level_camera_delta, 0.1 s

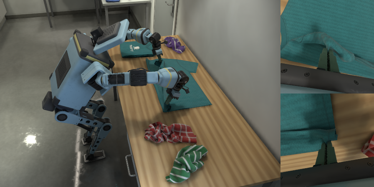R 186 1051 1174, -38 92 -9, 21 -1 -98, 3. L 167 1006 1644, 25 97 6, 22 0 -98, 3. Base. Camera 1893, 0 64 77, 100 0 0

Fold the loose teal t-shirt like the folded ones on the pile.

R484493496500500500497 L473482494500500501497
